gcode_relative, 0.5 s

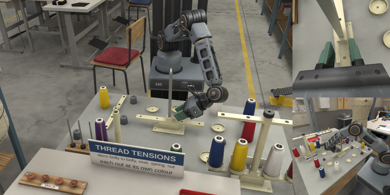R 518 67 872, -8 -78 -62, -99 11 -1, 34. Camera 1496 58 1566, -84 -11 -53, -12 99 -2

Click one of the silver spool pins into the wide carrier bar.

G91 G1 X67.8 Y-41.9 Z58.6 A8.3 B-0.7 C9.4 S25.7
